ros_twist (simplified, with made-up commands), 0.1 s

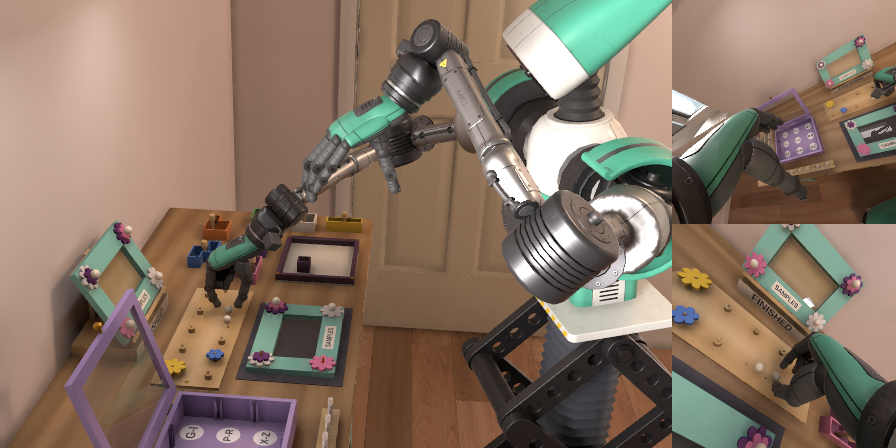R 589 -208 830, 3 0 -100, 99 -14 3, 12, tips 15 27 124, 15 66 125, 6 44 75, -10 40 66, -22 39 60. L 419 125 1188, 0 0 -100, -100 0 0, 96, tips 15 12 123, 21 -106 124, 4 -106 125, -13 -107 122, -28 -104 102. Camera 616 1190 1617, -15 -90 -41, -99 15 2

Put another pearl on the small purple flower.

right_twist: {linear: {x: -0.005, y: 0.008, z: -0.031}, angular: {x: 0.00, y: 0.00, z: 0.00}}
right_gripper: {position: 0.010}
right_thumb: {thumb_x: 0.000, thumb_y: 0.020, thumb_z: 0.000}
right_index: {index_x: 0.005, index_y: -0.022, index_z: 0.000}
right_middle: {middle_x: 0.000, middle_y: 0.000, middle_z: 0.000}
right_ring: {ring_x: 0.000, ring_y: 0.000, ring_z: 0.000}
right_little: {little_x: 0.000, little_y: 0.000, little_z: 0.000}
left_twist: {linear: {x: 0.000, y: 0.000, z: 0.000}, angular: {x: 0.00, y: 0.00, z: 0.00}}
left_gripper: {position: 0.096}
left_thumb: {thumb_x: 0.000, thumb_y: 0.000, thumb_z: 0.000}
left_index: {index_x: 0.000, index_y: 0.000, index_z: 0.000}
left_middle: {middle_x: 0.000, middle_y: 0.000, middle_z: 0.000}
left_ring: {ring_x: 0.000, ring_y: 0.000, ring_z: 0.000}
left_little: {little_x: 0.000, little_y: 0.000, little_z: 0.000}
